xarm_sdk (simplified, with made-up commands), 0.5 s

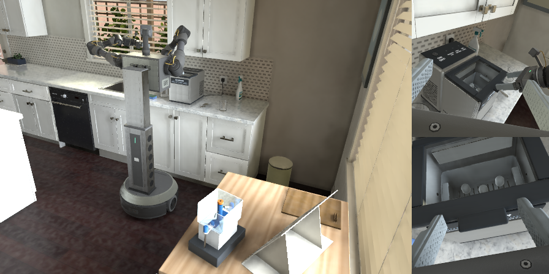R 493 -70 391, 74 -1 -67, -2 -100 0, 86. L 465 238 615, 51 -84 -21, -86 -52 0, 110. Base. Camera -2017 -1348 1016, 85 33 -42, 38 -93 4
right.set_servo_cartesian([492.5, -69.6, 391.2, -179.8, -48.1, -1.2])
right.set_gripper_position(665)
left.set_servo_cartesian([464.9, 238.3, 615.4, -179.1, -78.0, -59.7])
left.set_gripper_position(847)
base.move(0.0, 0.0, 0.0)

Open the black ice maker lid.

right.set_servo_cartesian([492.0, -67.8, 356.7, -179.8, -48.1, -1.2])
left.set_servo_cartesian([465.2, 238.4, 615.1, -179.2, -78.0, -59.6])
